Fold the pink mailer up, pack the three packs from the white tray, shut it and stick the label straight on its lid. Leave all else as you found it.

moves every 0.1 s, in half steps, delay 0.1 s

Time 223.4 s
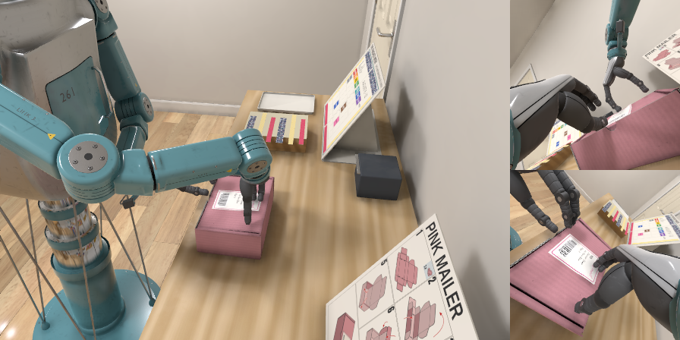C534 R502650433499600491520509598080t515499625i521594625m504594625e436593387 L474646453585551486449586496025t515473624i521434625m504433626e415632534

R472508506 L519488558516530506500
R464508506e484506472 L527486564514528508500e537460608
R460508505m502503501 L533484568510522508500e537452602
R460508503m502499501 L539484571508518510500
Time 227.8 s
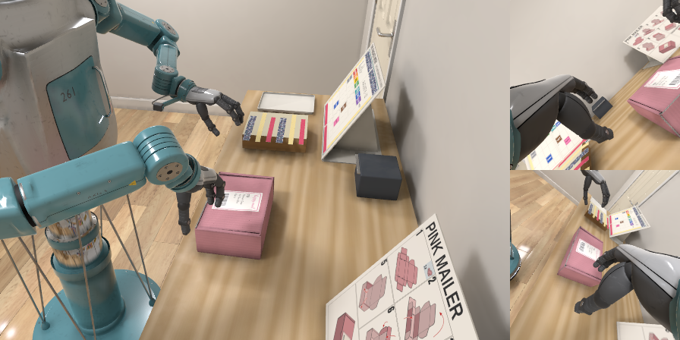C534 R476629402500600500546500589080t515499625i521594625m504595626e404585349 L484630497554581477426559533070t515496624i521411625m504411626e425596589

done
